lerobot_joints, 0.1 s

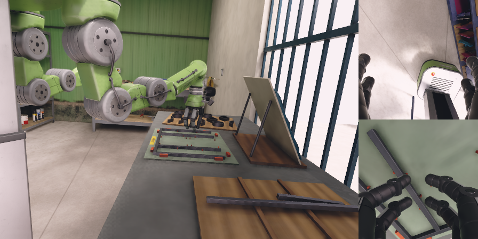R joints 2 16 72 24 124 144 -66, 598 -216 67, 1 1 -100, -99 -11 -1, 18, tips 19 -17 146, 18 17 147, -18 17 147, -18 -17 147. L joints 23 4 86 24 63 -151 143, 519 382 79, 0 0 -100, 23 -97 0, 126, tips 18 74 147, 18 -74 147, -18 -74 147, -18 74 147. Torso joints 644. Base. Camera -292 -726 314, 82 54 -21, 56 -82 7
{"right_j1.pos": 2.4, "right_j2.pos": 16.2, "right_j3.pos": 71.9, "right_j4.pos": 23.9, "right_j5.pos": 123.5, "right_j6.pos": 144.4, "right_j7.pos": -65.8, "right_grip.pos": 15, "right_thumb_x.pos": 18.6, "right_thumb_y.pos": -16.8, "right_thumb_z.pos": 146.5, "right_index_x.pos": 18.4, "right_index_y.pos": 17.5, "right_index_z.pos": 146.9, "right_middle_x.pos": -18.4, "right_middle_y.pos": 17.1, "right_middle_z.pos": 146.7, "right_ring_x.pos": -18.4, "right_ring_y.pos": -17.1, "right_ring_z.pos": 146.8, "left_j1.pos": 22.9, "left_j2.pos": 4.3, "left_j3.pos": 86.0, "left_j4.pos": 24.0, "left_j5.pos": 63.1, "left_j6.pos": -151.3, "left_j7.pos": 143.4, "left_grip.pos": 100, "left_thumb_x.pos": 18.4, "left_thumb_y.pos": 74.0, "left_thumb_z.pos": 146.6, "left_index_x.pos": 18.4, "left_index_y.pos": -74.1, "left_index_z.pos": 146.5, "left_middle_x.pos": -18.4, "left_middle_y.pos": -74.1, "left_middle_z.pos": 146.5, "left_ring_x.pos": -18.4, "left_ring_y.pos": 74.1, "left_ring_z.pos": 146.5, "t1.pos": 644.3, "forward.pos": 0.0, "left.pos": 0.0, "turn_left.pos": 0.0}

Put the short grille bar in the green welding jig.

{"right_j1.pos": 8.6, "right_j2.pos": 4.9, "right_j3.pos": 82.0, "right_j4.pos": 26.6, "right_j5.pos": 118.5, "right_j6.pos": 151.0, "right_j7.pos": -60.8, "right_grip.pos": 15, "right_thumb_x.pos": 18.6, "right_thumb_y.pos": -17.4, "right_thumb_z.pos": 146.5, "right_index_x.pos": 18.4, "right_index_y.pos": 17.8, "right_index_z.pos": 147.0, "right_middle_x.pos": -18.4, "right_middle_y.pos": 17.1, "right_middle_z.pos": 146.8, "right_ring_x.pos": -18.4, "right_ring_y.pos": -17.1, "right_ring_z.pos": 146.9, "left_j1.pos": 22.9, "left_j2.pos": 4.3, "left_j3.pos": 85.8, "left_j4.pos": 24.2, "left_j5.pos": 62.9, "left_j6.pos": -151.2, "left_j7.pos": 143.3, "left_grip.pos": 100, "left_thumb_x.pos": 18.4, "left_thumb_y.pos": 74.0, "left_thumb_z.pos": 146.6, "left_index_x.pos": 18.4, "left_index_y.pos": -74.1, "left_index_z.pos": 146.5, "left_middle_x.pos": -18.4, "left_middle_y.pos": -74.1, "left_middle_z.pos": 146.5, "left_ring_x.pos": -18.4, "left_ring_y.pos": 74.1, "left_ring_z.pos": 146.5, "t1.pos": 644.4, "forward.pos": 0.0, "left.pos": 0.0, "turn_left.pos": 0.0}
